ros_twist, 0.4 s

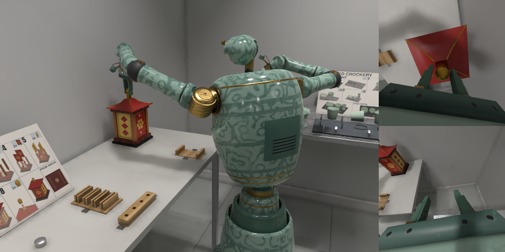R 509 -289 275, 59 57 -57, 70 -71 1, 58. L 596 425 282, 2 0 -100, 98 19 2, 40. Base. Camera -990 809 649, 86 -40 -33, -43 -90 -2

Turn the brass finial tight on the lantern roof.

right_twist: {linear: {x: 0.000, y: 0.000, z: 0.000}, angular: {x: 0.00, y: 0.00, z: 0.00}}
right_gripper: {position: 0.058}
left_twist: {linear: {x: 0.000, y: -0.002, z: -0.001}, angular: {x: 0.01, y: -0.01, z: 0.51}}
left_gripper: {position: 0.040}
cmd_vel: {linear: {x: 0.000, y: 0.000}, angular: {z: 0.000}}
